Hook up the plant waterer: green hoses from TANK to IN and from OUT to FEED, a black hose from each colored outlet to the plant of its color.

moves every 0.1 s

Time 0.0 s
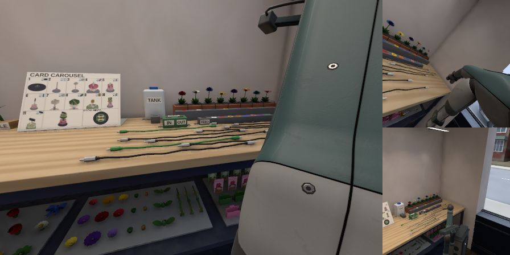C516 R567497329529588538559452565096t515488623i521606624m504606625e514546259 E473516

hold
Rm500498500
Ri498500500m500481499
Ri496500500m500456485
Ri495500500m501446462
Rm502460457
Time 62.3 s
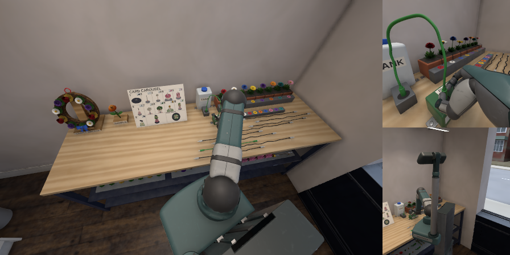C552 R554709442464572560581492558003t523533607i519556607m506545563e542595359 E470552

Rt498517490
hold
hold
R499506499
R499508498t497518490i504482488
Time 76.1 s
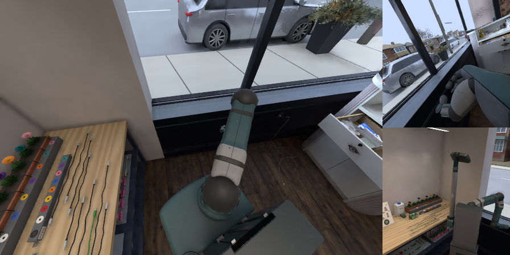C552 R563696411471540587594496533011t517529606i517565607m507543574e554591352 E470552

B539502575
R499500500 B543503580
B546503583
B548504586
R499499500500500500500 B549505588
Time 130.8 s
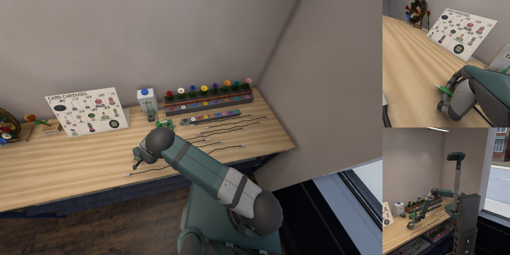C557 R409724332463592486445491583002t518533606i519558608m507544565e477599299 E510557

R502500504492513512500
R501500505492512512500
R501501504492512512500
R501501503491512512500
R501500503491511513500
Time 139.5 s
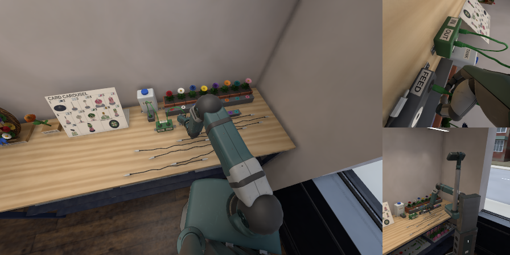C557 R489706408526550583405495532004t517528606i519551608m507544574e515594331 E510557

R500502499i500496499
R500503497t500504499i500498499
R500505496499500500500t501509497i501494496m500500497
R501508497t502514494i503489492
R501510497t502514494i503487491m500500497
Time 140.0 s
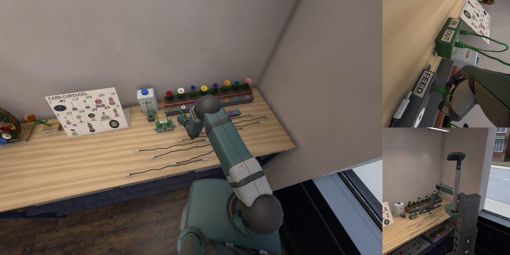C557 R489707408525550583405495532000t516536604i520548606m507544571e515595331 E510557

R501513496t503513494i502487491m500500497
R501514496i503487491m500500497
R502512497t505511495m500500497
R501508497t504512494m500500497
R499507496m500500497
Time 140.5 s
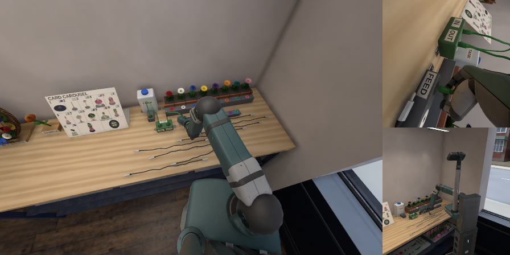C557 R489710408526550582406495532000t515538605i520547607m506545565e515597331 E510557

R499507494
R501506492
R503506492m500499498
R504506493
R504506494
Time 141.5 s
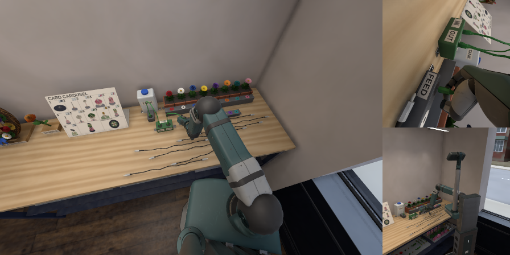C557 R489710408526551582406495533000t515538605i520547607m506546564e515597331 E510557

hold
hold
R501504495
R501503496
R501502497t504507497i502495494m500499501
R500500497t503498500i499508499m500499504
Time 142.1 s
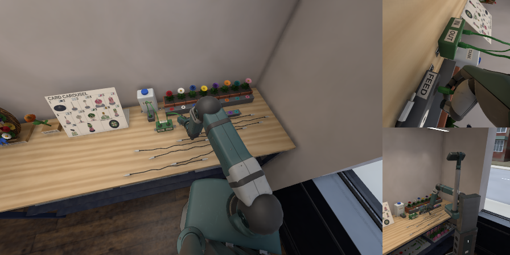C557 R489709408526551582406495533000t515538605i520548607m506546565e515597331 E510557

Rt503491503i498517501m500499506
Rt503489502i498517501m500499505
Rt502491501m500500505
Rt501494500m500500504
Rt501498500m500499505
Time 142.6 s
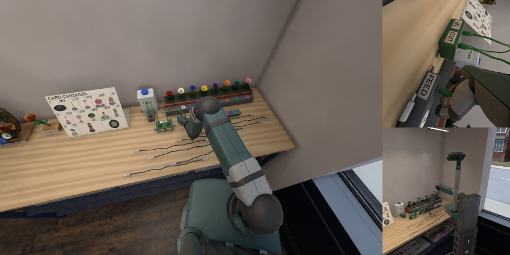C557 R489710407526550582405495532015t518526607i518566608m506545573e515597331 E510557

Rt500501500m500499504
Rt500503500m500499504
Rm500499502
Rm500500499
R501498500m500500498
R501495498t499500499
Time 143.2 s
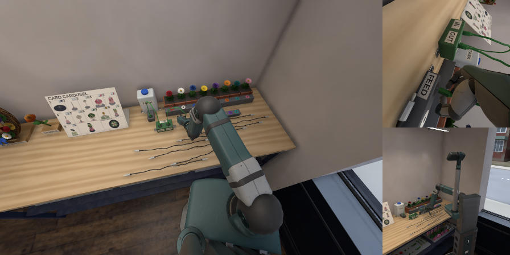C557 R489709407526550583405495532012t518528607i518566608m506544576e515597331 E510557

R502492496t499504499i500495500m500500498
R502490496
R502492497t500504500i500495500m500500499
Ri501495500
Ri501495500
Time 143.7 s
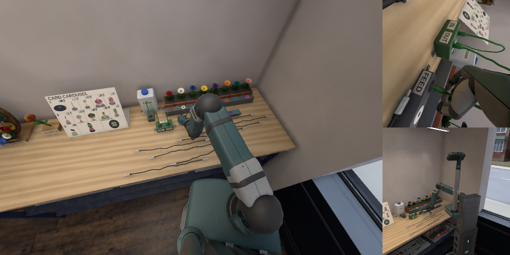C557 R490706406526550583405495532004t517532606i518560608m506544575e515593330 E510557

Rt500502500i500495500
Rt500503500i500495500
Rt500503500i500495500
Rt500498500i500497500
Rt501504498i501495497m500500499
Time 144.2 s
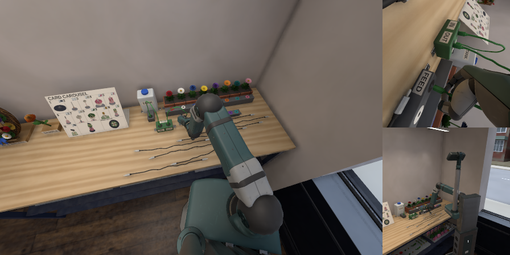C557 R490706406526550583405495532000t517534607i519555609m506544575e515593330 E510557

R499502501t501509495i502491494m500500497
R499504502t502514493i503488492
R499506502t502514493i503487492m500500497
R500510501t502514492i503487491m500500497
R500512500i503487492m500500497
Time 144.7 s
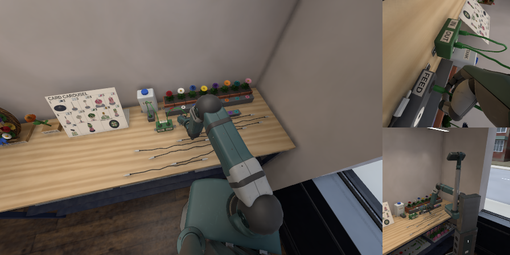C557 R489707407525550583405495532000t516536605i519553607m506544571e515595331 E510557

R501515499m500500497
R501516499m500500497
R502515500
Rt504513494m500500497
R501514499
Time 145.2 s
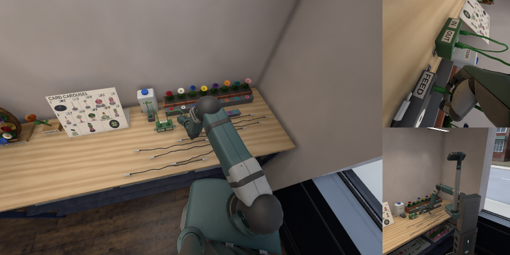C557 R489708408525550583406494532000t515537604i519553606m506546569e514596332 E510557

R501514497
R502512495
R503511494
R505512496
R506512497
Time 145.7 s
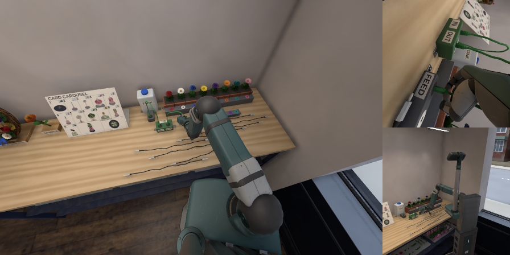C557 R489708407525550583406494532000t515536605i519553607m506546569e514596331 E510557

R504511498
R502511498
hold
R502511497
hold
hold
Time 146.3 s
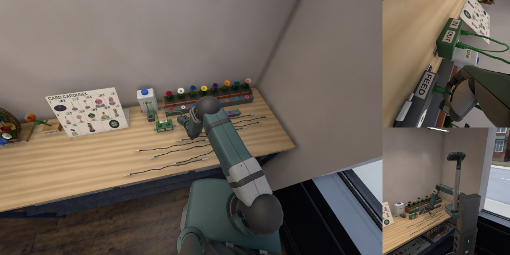C557 R489708408525550583406494532000t515536605i519553607m506546569e514597332 E510557

R502508497
R502505498t504513494m500500498
R502502498t503508496i501493495m500499499
R501499499t503500500i500504499m500499501
R501499499t502493501i499512501m500497505
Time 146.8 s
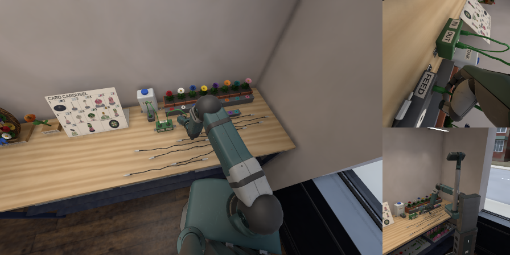C557 R489708407526551582405495532000t517535605i519555606m506546570e515595331 E510557

Rt501492501i498512501m500498505
Rt501493501m500498504
R501500500t500498501m500499503
R500497497
R498494494500499500500t500501500m500500502
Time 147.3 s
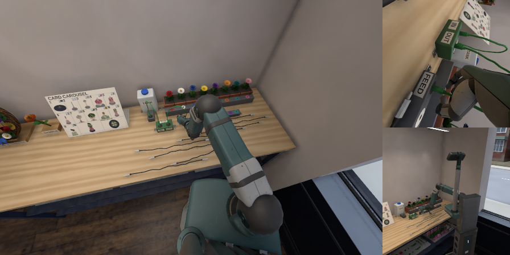C557 R489707406525550583405495532011t517528607i517566608m506543576e515594330 E510557

R496489490
R496485484500498500500i500499500m500500499
R495480473499498501500
R495475464497498502500
R499471457495499503500
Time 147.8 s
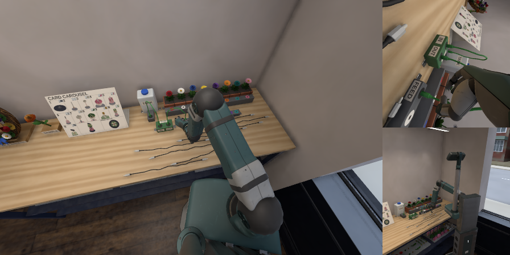C557 R487696392521553582404494529010t518529607i517565608m506543575e513582326 E510557

R505470455492501505500
R518469462489505506500
R533468472488510507500
R545473482487515508500
R551481489486518509500
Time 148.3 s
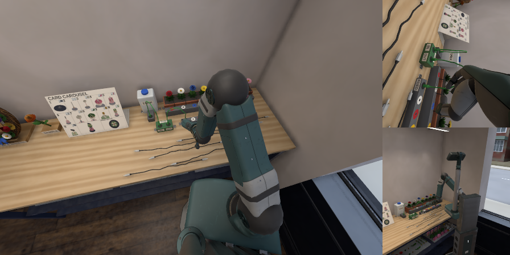C557 R502681375525572565412489546010t518529607i517565608m506543575e521559314 E510557

R553493493486520509500
R554504493487521509500
R554513493487521508500
R553519493488521508500
R552524493489522509500
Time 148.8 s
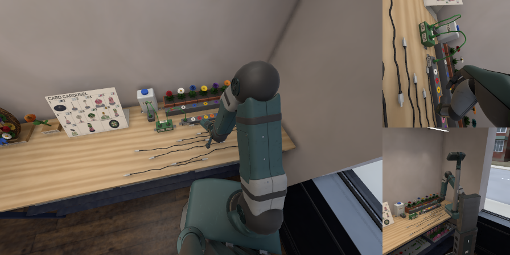C557 R530687369530589534438491578010t518529607i517565608m506543575e536554314 E510557

R550529493490522509500
R548534493491522508500
R546537494492521508500
R540538494494518507500
R534536494495515506500
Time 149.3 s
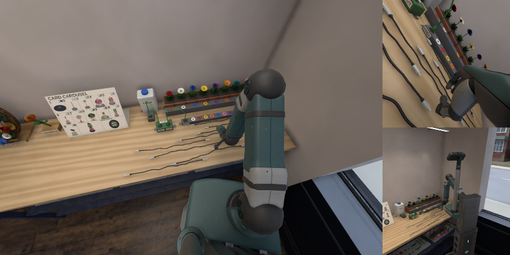C557 R552707364524597509473498596010t518529607i517565608m506543575e550566325 E510557

R525528496496512504500
R518520497497508503500
R510510498499504501500
hold
hold
hold
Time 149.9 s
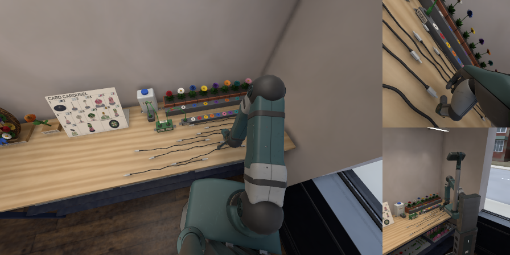C557 R559714363521598504483500599010t518529607i517565608m506543575e556574329 E510557

hold
R493508499500498500500
R486516498500496500500
R487519498500496500500
R491518499t500505500i501495500
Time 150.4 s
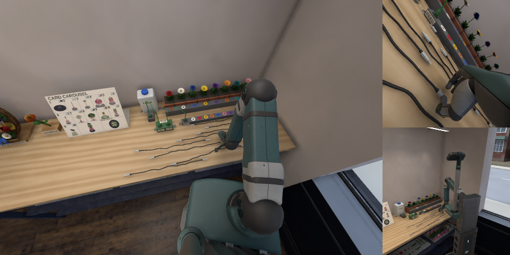C557 R554720362521598504479500598010t518529607i518565608m506543575e553579332 E510557

R495514499
R497510499500499500500i501495500
R499505499i500495500
R500502500i500495500
Rt500499499i500499500m500500499
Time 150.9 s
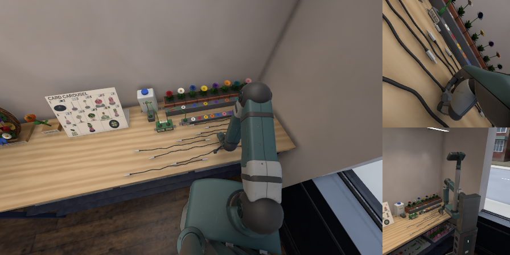C557 R553724362521598505478500598003t518532607i518558608m506543575e552583334 E510557

R500502499i500500499m500500497
R500502498t500503498i500498499m500500497
Rt500503499m500500497
Rm500500497
R501502499501499499500
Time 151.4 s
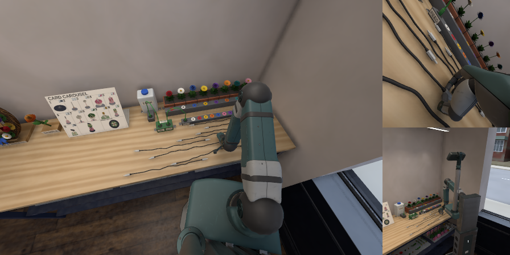C557 R553724362521598505478500598002t517533606i518558607m506543570e552584334 E510557

R501502498504492493500m500501498
R500502498507485487500
R500502499509482484500
R500502499510481482500
R500502499510482481500
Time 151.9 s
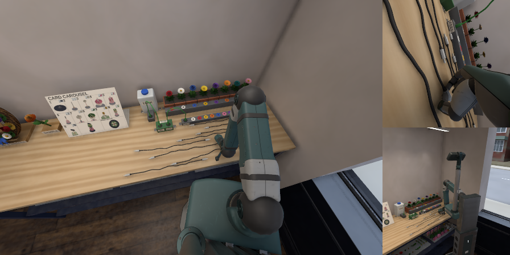C557 R554723363541587529450495586002t518534605i518559607m506544568e551589336 E510557

R500502499510483481500
R500503499510484480500
R500503499510485481500
R500503499506491488500
hold
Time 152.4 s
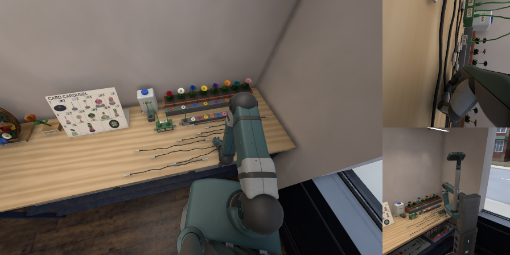C557 R554723363553567552431499572002t517534605i518559607m506544568e548598338 E510557

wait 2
R501502500
R501501500t501503499i501493498
R501495500500500500500t501508497i502489495m500500499
R500488501500502502500t502513494i503485492m500500497
R499482502501506509500t501512494i503487493
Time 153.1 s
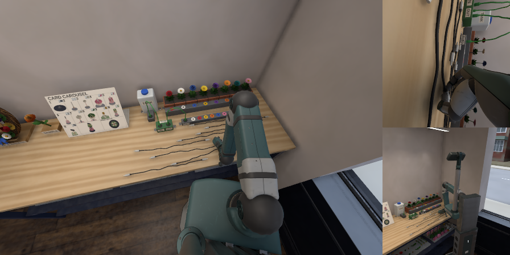C557 R554720363552568551431499573002t518534606i518558608m506544567e548596337 E510557

R498479503502511516500t501508496i502492495m500500497
R497481503503513520500t500506497i501494496m500500497
R497485504503514522500m500501498
R497487504503514523500
R497488504503514523500t500505498m500501499
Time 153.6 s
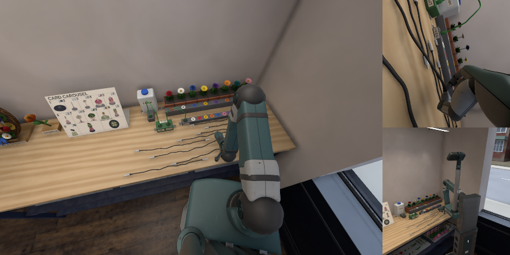C557 R552711365535583544456473586002t518534606i518558608m506545563e549587335 E510557

R496488504503513522500
R495488505503513522500
R494489506503512523500
R493489507503512523500
R490489510503511524500
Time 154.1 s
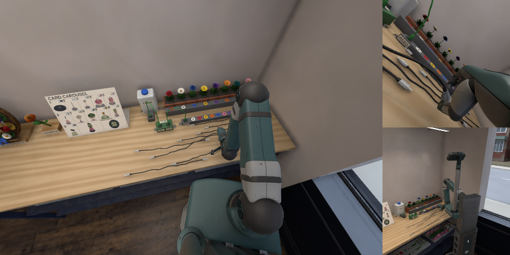C557 R548705368507590543494457590003t518534606i518558608m506545563e550582333 E510557

R486489513503510524500t501506497i502493496
R481489518503509524500
R476490523502507525500
R468491530501505525500t501507497i501491495
R461492536501503524500t501509496i501490494
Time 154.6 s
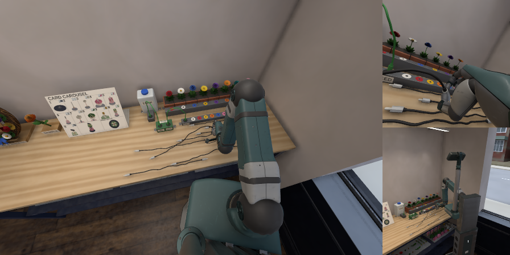C557 R536700378477585547525458587002t518534606i520558608m506545563e543580332 E510557

R457493539500502523500t501510495i501488493
R456495540500502523500t501512494i502487492
R457499539499503524500t501513493i503486491
R460505537498504524500
R468513530498504522500t502513494
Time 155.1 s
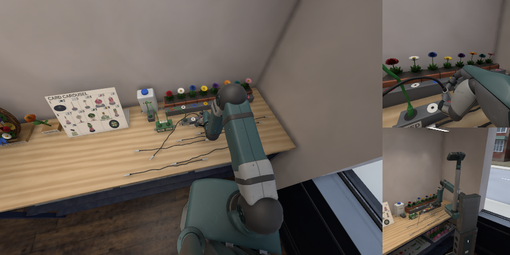C557 R510698401442565549547478585002t517535605i519557608m506545562e532586333 E510557

R477518521498504519500
R486517513499503514500
R493513507499502509500
R497507503t502511495i502488492
R500502501500500501500t502506498i501491495
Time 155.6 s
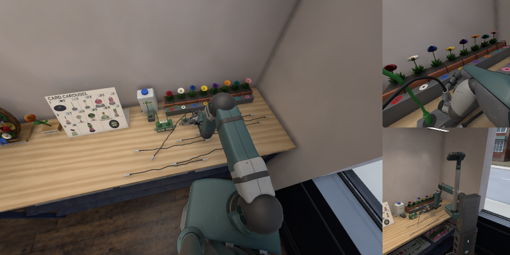C557 R501705408431552551555492583002t517535605i519557608m506545562e528597336 E510557

Rt502504499i501493496
hold
Rt501505498
hold
hold
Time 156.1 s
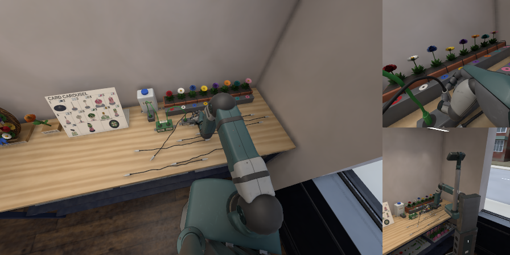C557 R502705408431552551555492583003t518534606i519557608m506545562e528597336 E510557

hold
hold
R501501500499501503500
R501503500499502506500t501506497i501492495
R501504500499503507500
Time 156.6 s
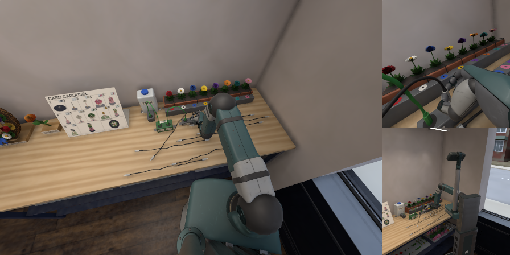C557 R502705408430549552557495582003t518534606i519557608m506545562e528598336 E510557

R501504500499503506500
R501504500499502504500
R500506500
R500507500500500500500
R500507499
